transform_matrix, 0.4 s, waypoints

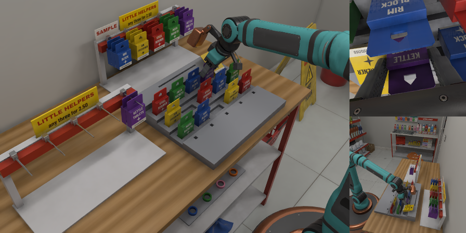R 621 -341 94, 40 -13 -91, 31 95 0, 63. Camera 313 716 854, 28 -68 -68, -91 -40 2
matrix: -0.864 0.307 0.399 0.621 0.278 0.952 -0.131 -0.341 -0.420 -0.002 -0.908 0.094; gripper: 0.063

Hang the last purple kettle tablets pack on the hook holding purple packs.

matrix: -0.865 0.307 0.397 0.621 0.279 0.952 -0.129 -0.341 -0.417 -0.001 -0.909 0.094; gripper: 0.057
